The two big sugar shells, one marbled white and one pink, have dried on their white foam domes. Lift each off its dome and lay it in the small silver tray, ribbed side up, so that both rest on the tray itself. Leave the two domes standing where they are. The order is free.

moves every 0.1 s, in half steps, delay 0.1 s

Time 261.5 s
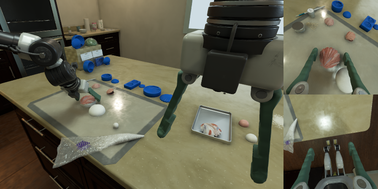C530 R524549294500600500583500444124e578457246 L432600419506577564600500491094e363504352

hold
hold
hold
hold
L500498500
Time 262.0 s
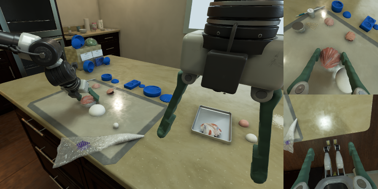C530 R524549294500600500583500444124e578457246 L432600419506577564600500491076e363504352

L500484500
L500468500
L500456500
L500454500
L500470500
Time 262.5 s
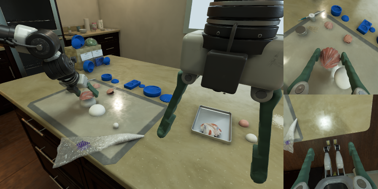C530 R524549293500600500583500444124e578457246 L432591419506577564600500491077e361502351

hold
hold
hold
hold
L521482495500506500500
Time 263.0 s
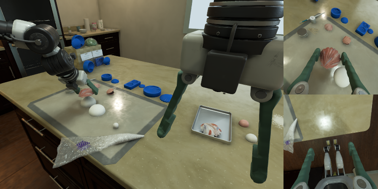C530 R524549294500600500583500444124e578457246 L432590419506577564600500491078e361501351

L549468491500512500500
L577472487500514500500e545476520
L598484481500516500500
L606494480500518500500
L606500480500520500500
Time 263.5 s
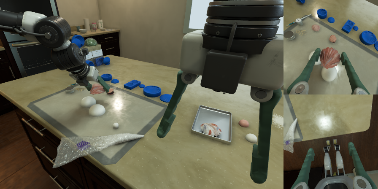C530 R524549294500600500583500444124e577457247 L454584415515577563597500478076e374497356

L606500478500520500500e572490522
L606500478500518500500e578488519
L606498478500518500500e575492517
L608500478500520500500e573496513
L606500480500520498500e570498508
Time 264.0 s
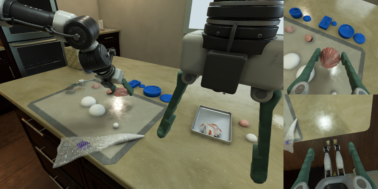C530 R524549293500600500583500444124e577457247 L483584409525577559592501460076e396495361

Re500500500 L606498480500518498500
L604498477500518500500e571506504
L610492480502518498500e571508500
L604512477500518500500e573510499
L606500480500520500500
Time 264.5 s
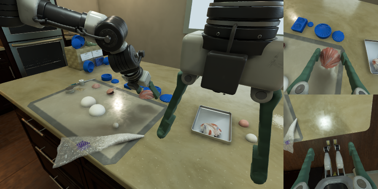C530 R524549293500600500583500444124e578458247 L513584403535577554584500445076e417495361

L606498478500520500500
L604500477500518498500
L604500477500518498500
L606500478500520500500
L606500480502520500500e581506472
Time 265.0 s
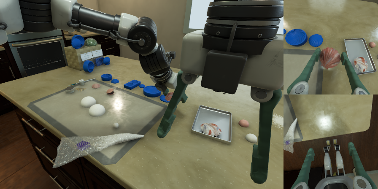C530 R524549294500600500583500444124e577457247 L542584397544577546572500431076e438498356

L606500478502518498500
L606500478500518498500
L604506479500518498500
L596512480502516498500
L584520481502516500500
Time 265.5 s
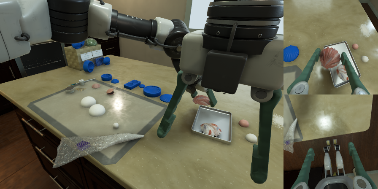C530 R524549294500600500583500444124e577457247 L571586391552577538559500419076e461504345

L563528487500512500500
L541530492500508498500
L518522497
L502510502
L498504502502500500500
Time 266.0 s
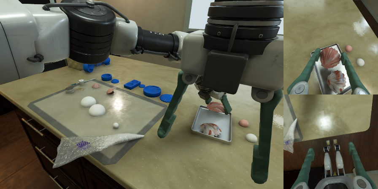C530 R524549294500600500583500444124e578457246 L581591389554577534553499415076e471511337

hold
hold
hold
L498518500
L498536500
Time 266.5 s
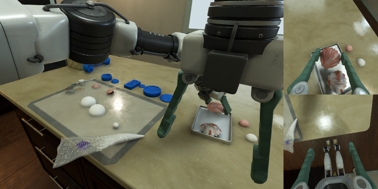C530 R524549293500600500583500444124e578457246 L581593389554577534553500415076e471512337

L500540498
L500534500
L500526502
L500518500500500500509
L500508500
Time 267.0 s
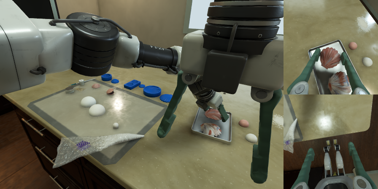C530 R524549294500600500583500444124e578457247 L581602389554577534553500415076e472518336

hold
hold
hold
hold
L500472500
L498442498
